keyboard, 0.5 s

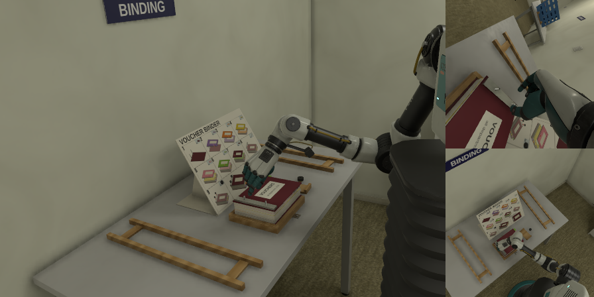R 52 569 1096, -37 91 21, -55 -3 -84, 23, tips 16 20 125, 15 73 125, 7 44 74, -10 40 66, -22 39 60. Base. Camera 696, -3 36 93, 100 9 0

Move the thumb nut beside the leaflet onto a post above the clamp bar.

> a5 r2 w17 i3 e1 j1
